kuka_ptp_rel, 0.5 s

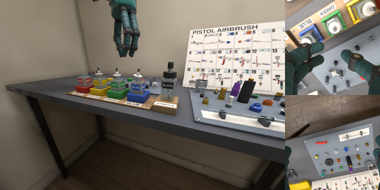R joints 147 71 -74 120 129 -98 -5, 352 -119 260, 0 0 -100, 0 100 0, 126, tips 0 -75 146, 12 74 147, -12 74 147. L joints 130 97 -84 126 -68 91 127, 403 280 148, 0 0 -100, 34 94 0, 26, tips 0 22 145, 12 -21 146, -12 -21 146. Torso joints 361. Base. Head 34 20. Camera 169 53 122, 77 53 -35, 56 -83 0

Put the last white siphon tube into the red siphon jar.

R: PTP_REL {A1 0.11, A2 -0.06, A3 0.04, A4 -0.05, A5 0.06, A6 -0.06, A7 0.07}
L: PTP_REL {A1 20.04, A2 -9.92, A3 -24.09, A4 2.74, A5 1.96, A6 -11.39, A7 40.59}
L: GRIP(26.3)
